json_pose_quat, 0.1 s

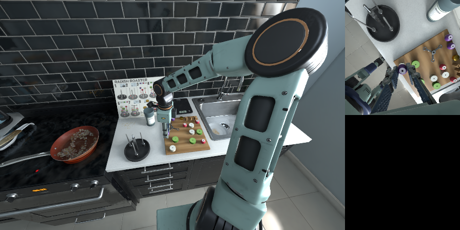R 433 93 154, 0 0 -100, 96 -29 0, 28. Base. Camera 3 123 670, 74 -11 -67, -14 -99 0
{"arm": {"position": [0.433, 0.093, 0.154], "rotation": [0.001, 0.804, 0.595, 0.000], "gripper": 0.028}, "base": [0.000, 0.000, 0.000]}

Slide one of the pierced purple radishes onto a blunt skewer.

{"arm": {"position": [0.441, 0.149, 0.180], "rotation": [-0.001, 0.804, 0.595, 0.000], "gripper": 0.024}}
